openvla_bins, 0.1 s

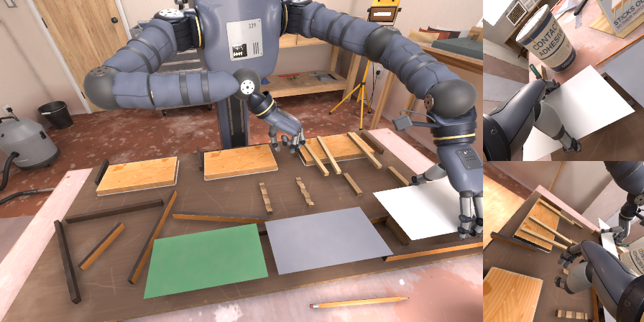R 126 -38 639, 6 77 63, 100 0 -9, 24, tips 15 27 124, 24 66 125, 6 66 125, -10 40 66, -21 39 60. L 411 99 461, 6 77 63, -14 -62 77, 96, tips 15 20 118, 22 -112 120, 4 -108 124, -12 -111 120, -28 -102 104. Base. Camera 482, -6 -78 -63

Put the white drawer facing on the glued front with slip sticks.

128 128 128 128 128 128 65 128 128 128 128 128 128 128 128 128 128 128 128 128 128 128 128 128 128 128 128 128 255 128 128 128 128 128 128 128 128 128 128 128 128 128 128 128 128 128 129
